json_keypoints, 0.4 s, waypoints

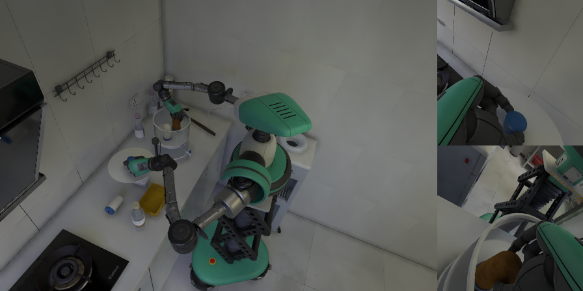R 516 -286 240, -1 1 -100, -97 25 1, 27, tips 16 18 124, 16 74 125, 7 45 63, -10 43 56, -22 42 51. L 543 167 345, 63 -52 -58, -63 -77 -1, 17, tips 15 -24 124, 15 -69 125, 6 -45 63, -10 -43 56, -22 -42 51. Base. Camera 19 872 1366, 13 -68 -73, -95 -29 11
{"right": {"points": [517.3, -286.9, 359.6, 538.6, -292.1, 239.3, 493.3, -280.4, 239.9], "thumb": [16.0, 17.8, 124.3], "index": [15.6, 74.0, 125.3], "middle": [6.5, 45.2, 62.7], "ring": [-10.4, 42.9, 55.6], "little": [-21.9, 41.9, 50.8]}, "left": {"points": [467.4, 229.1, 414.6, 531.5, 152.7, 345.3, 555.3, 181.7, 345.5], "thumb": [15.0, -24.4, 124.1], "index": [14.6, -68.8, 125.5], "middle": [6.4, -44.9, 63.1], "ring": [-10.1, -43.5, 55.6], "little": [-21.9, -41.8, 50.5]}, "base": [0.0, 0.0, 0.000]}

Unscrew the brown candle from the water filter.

{"right": {"points": [517.7, -286.9, 360.0, 541.3, -293.4, 239.8, 491.5, -280.6, 240.3], "thumb": [15.8, 15.2, 124.4], "index": [15.5, 77.5, 125.6], "middle": [6.6, 44.4, 63.2], "ring": [-10.6, 43.2, 55.4], "little": [-21.5, 41.8, 50.7]}, "left": {"points": [467.4, 229.2, 414.9, 536.3, 158.6, 345.7, 550.5, 175.9, 345.8], "thumb": [16.6, -41.5, 119.4], "index": [16.9, -51.6, 120.2], "ring": [-10.3, -43.7, 55.4], "little": [-21.3, -41.3, 50.8]}, "base": [0.1, -0.1, 0.000]}
